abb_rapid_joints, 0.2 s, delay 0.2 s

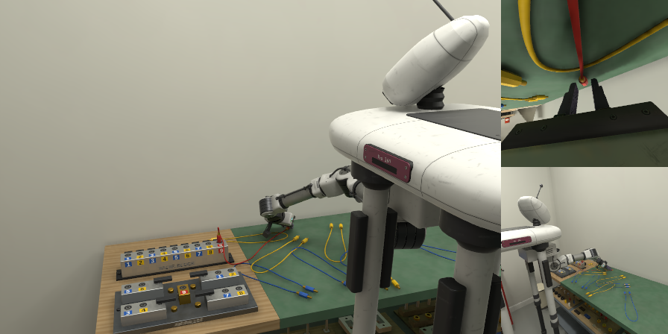R joints 15 93 -122 67 53 -74 -67, 961 25 23, 55 -55 -63, 70 71 -1, 26. Torso joints 668. Base. Camera -588 589 774, 93 -24 -29, -26 -96 -2
MoveAbsJ [15.3,92.6,-122.1,67.5,52.7,-74.1,-66.7], vmax, fine, tool0;
g_MoveTo 25.6;
Set_torso [667.7];
Set_base [0.0,0.0,0.0];

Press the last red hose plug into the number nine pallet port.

MoveAbsJ [15.1,91.9,-122.4,66.5,52.3,-73.4,-66.5], vmax, fine, tool0;
Set_base [0.0,-0.2,0.0];
